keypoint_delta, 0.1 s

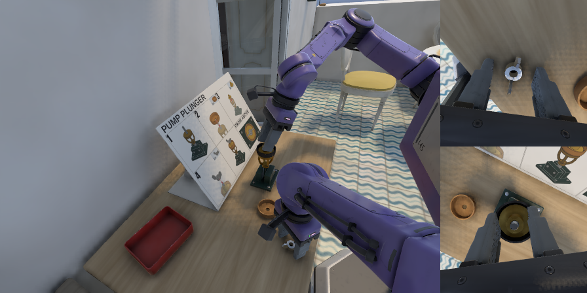R 97 393 521, -34 94 -5, -15 0 99, 36. L 124 526 284, 0 100 0, -40 0 92, 50. Base. Camera 547, -6 60 80, 100 10 0

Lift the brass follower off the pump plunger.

R500502500495500535506500463 L500479500500500500500500500 B500500500
